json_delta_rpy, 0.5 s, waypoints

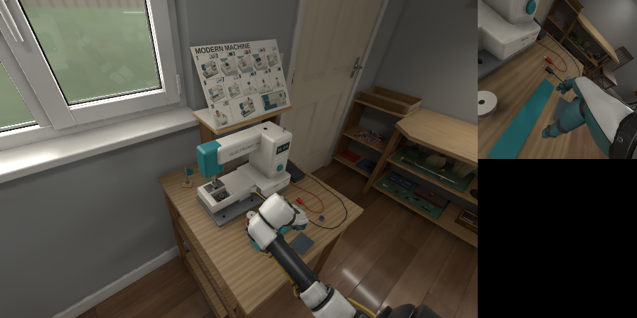R 372 -452 779, 1 -2 -100, 12 -99 2, 90, tips 15 -6 125, 24 99 126, 6 99 125, -10 40 66, -22 39 59. Base. Head -33 34. Camera 99 -52 1415, 66 -45 -61, -54 -84 4

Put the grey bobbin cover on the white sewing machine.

{"arm": {"position": {"x": -53.8, "y": -34.4, "z": -15.2}, "rotation": {"roll": 0.0, "pitch": 0.5, "yaw": -1.5}, "thumb": {"thumb_x": 0.4, "thumb_y": -0.3, "thumb_z": 0.0}, "index": {"index_x": 0.2, "index_y": 0.4, "index_z": -0.2}, "middle": {"middle_x": 0.1, "middle_y": 0.2, "middle_z": -0.2}, "ring": {"ring_x": 0.0, "ring_y": 0.3, "ring_z": -0.3}, "little": {"little_x": 0.2, "little_y": 0.0, "little_z": 0.0}}, "base": {"forward": 0.0, "left": 0.1, "turn_left": 0.0}, "head": {"pan": 0.2, "tilt": 0.0}}
